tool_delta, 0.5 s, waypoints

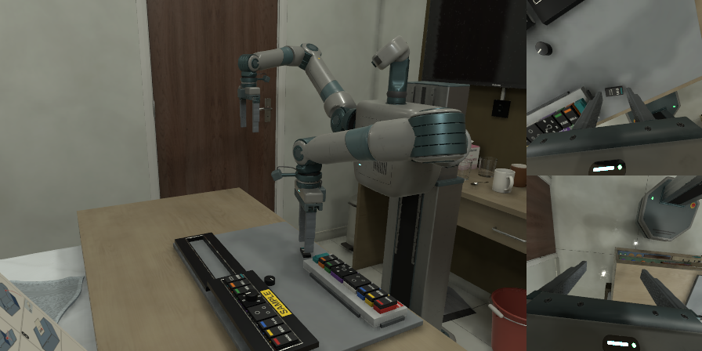R -57 290 1709, 0 100 0, 40 0 -92, 128. L 121 495 1029, 0 100 1, -13 -1 99, 56. Base. Camera 545, 0 28 96, 100 -1 0

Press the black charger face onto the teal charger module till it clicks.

R500500500500500500500 L500499521 B500500500
